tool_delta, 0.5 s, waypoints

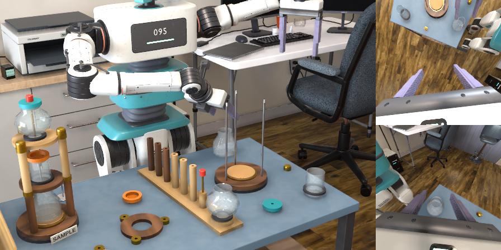R 105 633 1607, 42 65 63, 83 -1 -55, 78. L 354 451 1697, 0 100 0, -86 0 51, 100. Base. Camera 779, -1 39 92, 100 2 0

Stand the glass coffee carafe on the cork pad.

R454498540500500500500 L500500500 B500500500
